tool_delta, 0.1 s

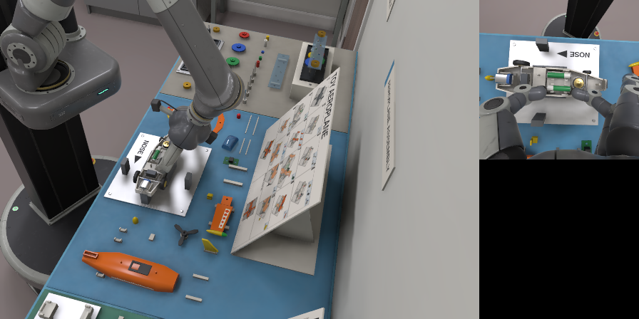R -126 823 742, -45 88 11, 24 0 97, 43, tips 0 -34 157, 30 117 164, 0 32 160, -30 120 162. Base. Camera 887, 5 75 66, 100 -7 0

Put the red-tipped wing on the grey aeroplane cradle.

R502499497500500500501t500500500i500507494m500500500r500504496 B500500500
